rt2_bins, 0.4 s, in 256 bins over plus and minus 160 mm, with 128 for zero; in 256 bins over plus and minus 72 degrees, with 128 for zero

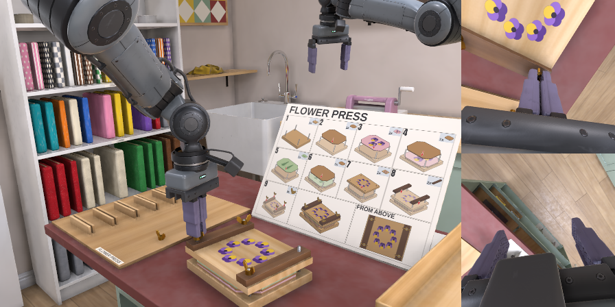R 662 -126 1199, 16 -3 -99, -2 -100 3, 94. L 221 377 946, 0 -1 -100, -62 78 -1, 6. Base. Camera -509 491 1286, 94 -24 -26, -26 -96 -4

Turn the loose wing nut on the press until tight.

0 128 128 128 128 128 128 0 128 128 128 129 128 43 234 128 128 128
